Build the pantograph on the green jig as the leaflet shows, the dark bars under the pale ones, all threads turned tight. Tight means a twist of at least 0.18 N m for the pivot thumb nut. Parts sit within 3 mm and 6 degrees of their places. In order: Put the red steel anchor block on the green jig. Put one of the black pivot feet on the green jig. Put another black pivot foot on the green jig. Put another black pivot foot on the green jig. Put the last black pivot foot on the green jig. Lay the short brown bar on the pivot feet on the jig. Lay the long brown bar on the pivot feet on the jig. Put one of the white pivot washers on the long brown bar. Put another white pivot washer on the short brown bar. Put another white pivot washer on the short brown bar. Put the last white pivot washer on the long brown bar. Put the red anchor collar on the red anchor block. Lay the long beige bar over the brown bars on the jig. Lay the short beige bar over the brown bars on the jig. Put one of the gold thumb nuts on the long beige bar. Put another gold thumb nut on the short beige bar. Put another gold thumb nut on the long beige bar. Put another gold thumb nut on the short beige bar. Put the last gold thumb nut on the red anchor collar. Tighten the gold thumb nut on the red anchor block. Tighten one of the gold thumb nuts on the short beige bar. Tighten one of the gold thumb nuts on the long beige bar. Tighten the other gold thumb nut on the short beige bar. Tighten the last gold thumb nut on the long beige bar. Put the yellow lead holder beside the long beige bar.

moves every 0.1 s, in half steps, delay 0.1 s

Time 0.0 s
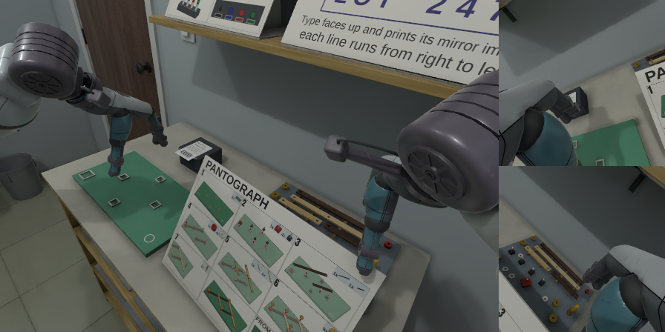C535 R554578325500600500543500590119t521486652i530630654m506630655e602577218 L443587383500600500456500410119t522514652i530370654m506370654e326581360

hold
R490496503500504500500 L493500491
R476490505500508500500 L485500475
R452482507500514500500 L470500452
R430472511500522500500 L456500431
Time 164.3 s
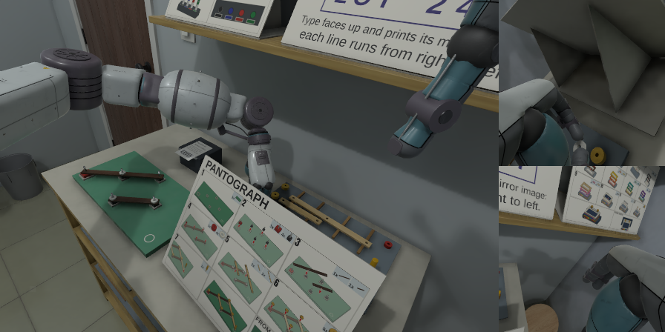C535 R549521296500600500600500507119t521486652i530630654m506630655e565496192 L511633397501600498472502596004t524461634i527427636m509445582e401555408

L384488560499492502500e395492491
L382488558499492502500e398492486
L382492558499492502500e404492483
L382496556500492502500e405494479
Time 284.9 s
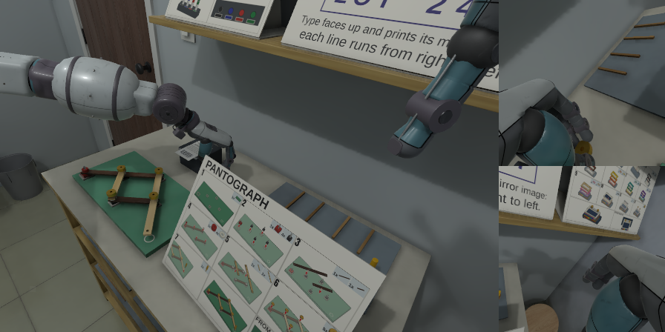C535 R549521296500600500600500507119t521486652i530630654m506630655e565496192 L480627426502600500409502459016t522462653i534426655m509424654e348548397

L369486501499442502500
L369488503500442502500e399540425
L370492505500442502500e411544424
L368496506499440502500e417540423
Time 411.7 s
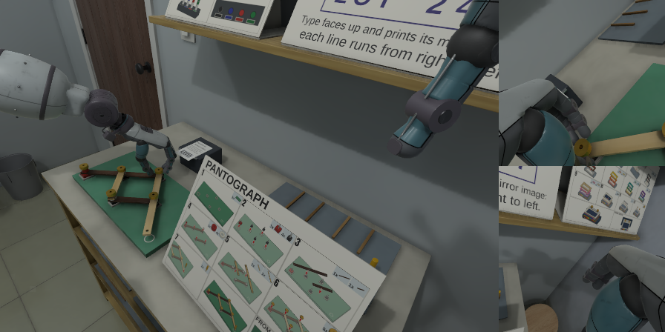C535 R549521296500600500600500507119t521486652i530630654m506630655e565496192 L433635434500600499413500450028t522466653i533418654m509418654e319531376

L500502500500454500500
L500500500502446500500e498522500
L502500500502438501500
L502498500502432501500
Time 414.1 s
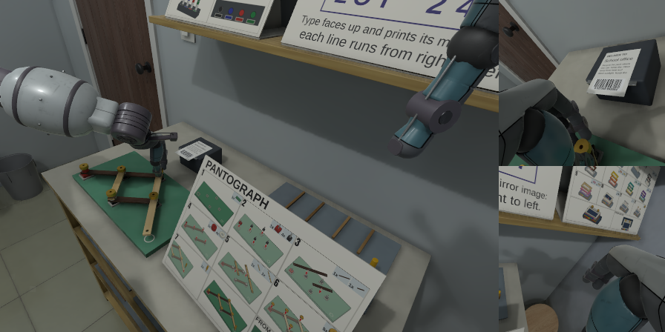C535 R549521296500600499600500507119t521486652i530630654m506630655e565496192 L434636433500600500504500400017t522460653i533423654m509423654e329544386

L496498501500598498500t500487496i499506498m500506498
L496500501500584498500
L498500500499570496500
L499500502499564496500e486478485
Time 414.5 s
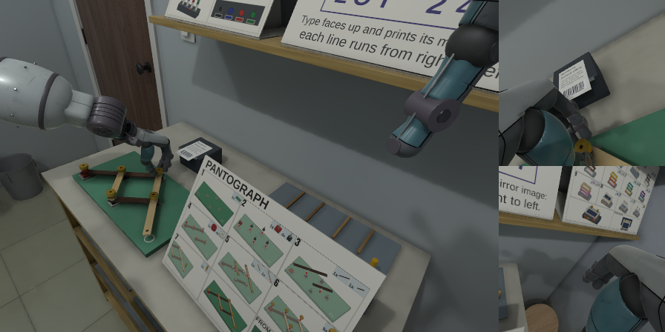C535 R549521296500600500600500507119t521486652i530630654m506630655e565496192 L434636433499600500443499418016t522459653i533423654m509423654e319535377

L499498502500556498500
L499498502500550498500e506474501
L499500502498544499500
L500500502498544499500
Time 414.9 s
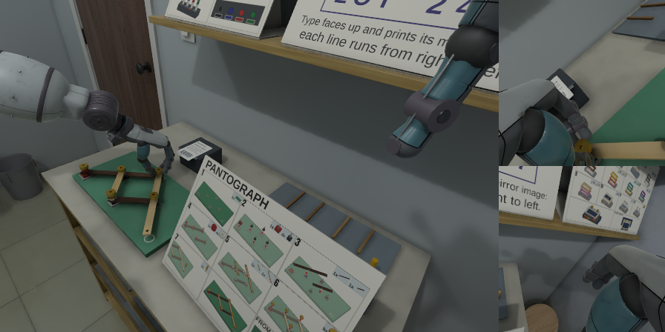C535 R549521296500600499600500507119t521486652i530630654m506630655e565496192 L433636434500600500416500445016t522459653i533423654m509423654e318531376

L500498502500544498500
L500500502500546498500
L499500502498548500500
L500500502498550500500
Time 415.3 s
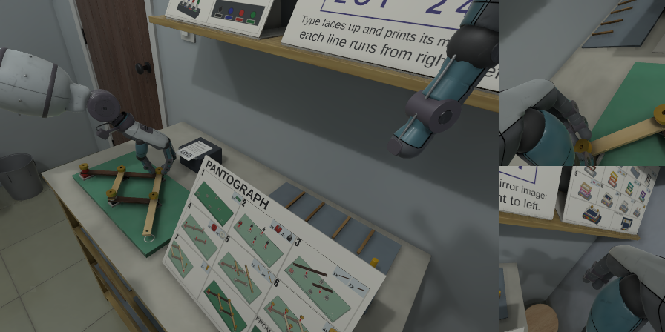C535 R549521296500600500600500507119t521486652i530630654m506630655e565496192 L433635434501600500403501474016t522459653i533423654m509423654e320531377

L500500500498550500500
L500500500500560500500
L500498502500574500500
L502500501498586500500
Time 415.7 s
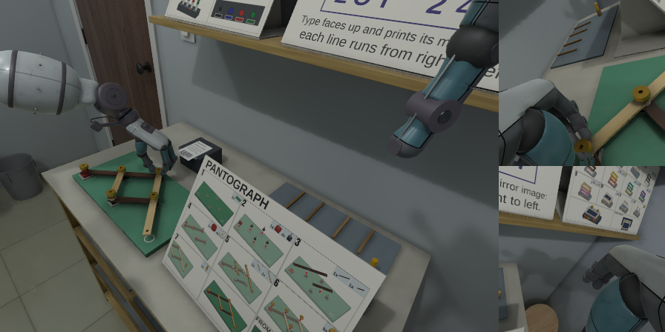C535 R549521296500600500600500507119t521486652i530630654m506630655e565496192 L433635434501600501401501514016t522459653i533423654m509423654e322538380

L502500501498596500500
L502500501499604502500
L502500501499608504500
L502500501499608504500
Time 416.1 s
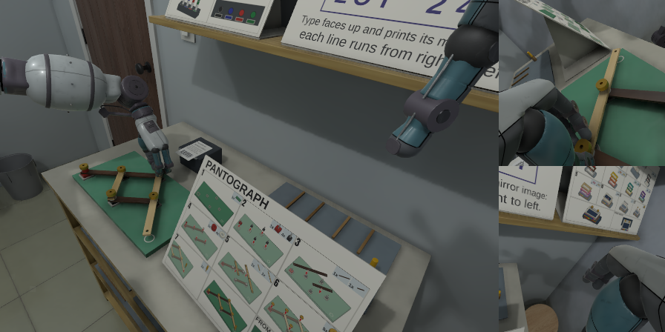C535 R549521296500600499600500507119t521486652i530630654m506630655e565496192 L433635434502600501433501574016t522459653i533423654m509423654e333548389

L502500500499608504500
L502500500501594504500e576532536
L502500500501556506500
L500498500501520506500
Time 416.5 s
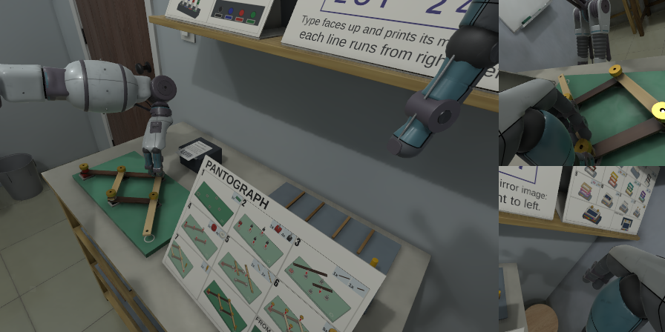C535 R549521296500600499600500507119t521486652i530630654m506630655e565496192 L434636435503600500496500600016t522460653i533423654m509423654e349557397

hold
Lt499491497i500505499m500505498
Lt498492498i500504499m500504498
hold
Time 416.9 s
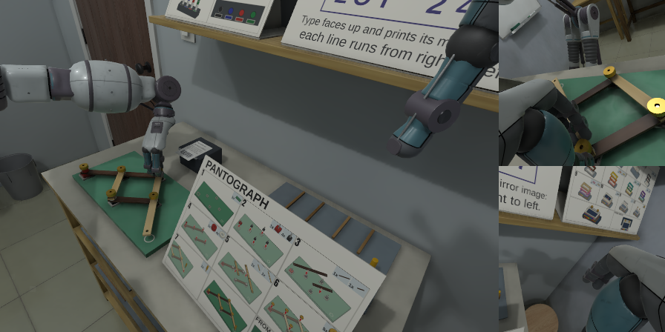C535 R549521296500600500600500507119t521486652i530630654m506630655e565496192 L434636434501600500500500600016t522460653i534423654m509423654e352557398

L498498500
hold
hold
L498498499500488500500t500492498i499503500m500504499
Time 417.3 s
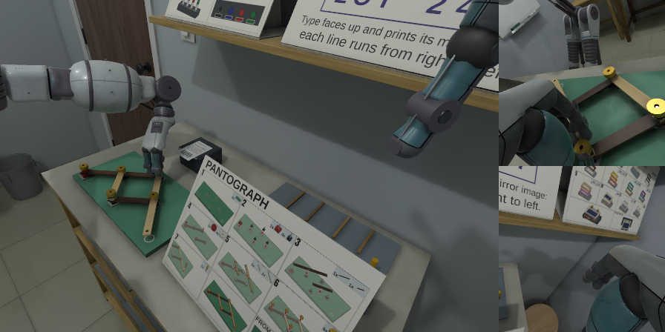C535 R549521296500600499600500507119t521486652i530630654m506630655e565496192 L434635435501600500499500600017t521460653i534423654m509423654e352557398

L498498499500470500500t500497499i500501500m500502499
L498500499500438500500t500501500i500500499m500500499
L498500499500412498500i500499500m500499500
L496498499500398498500
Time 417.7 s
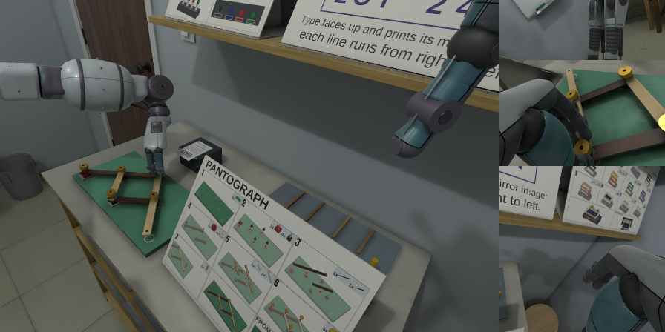C535 R549521296500600500600500507119t521486652i530630654m506630655e565496192 L434636434500600500469500595019t520462653i534423654m509422654e347556397

L498496499501396498500t501500500i500498500m500499500
L498498499501396498500t501501500i500498500m500498500
L498498499501398496500t501503500i500497500m500497500
L498498499501404496500i500499500m500498500
